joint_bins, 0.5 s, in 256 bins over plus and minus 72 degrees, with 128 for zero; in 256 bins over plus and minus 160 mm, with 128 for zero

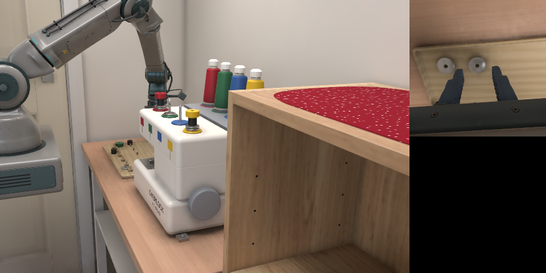R joints -1 53 40 100 -47 45 64, 522 253 752, 0 0 -100, 1 -100 0, 41. Torso joints 449. Camera 114 -1116 1160, 38 88 -27, 92 -39 2

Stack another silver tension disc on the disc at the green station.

127 129 127 128 127 127 129 95 128
